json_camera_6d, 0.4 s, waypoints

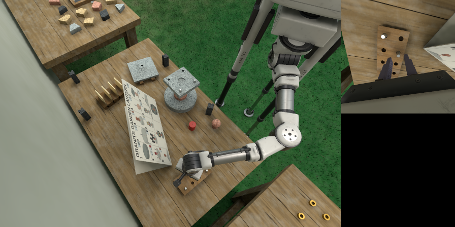R 80 288 936, 0 45 89, -88 -43 21, 32. Base. Camera 1042, 0 -46 -89
{"arm": {"position": [0.080, 0.288, 0.936], "rotation": [-0.477, 0.783, -0.399, -0.879, -0.428, 0.212], "gripper": 0.032}, "base": [0.000, 0.000, 0.000]}

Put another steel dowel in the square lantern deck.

{"arm": {"position": [0.080, 0.301, 0.966], "rotation": [-0.474, 0.780, -0.408, -0.881, -0.419, 0.221], "gripper": 0.032}, "base": [0.000, 0.000, 0.000]}
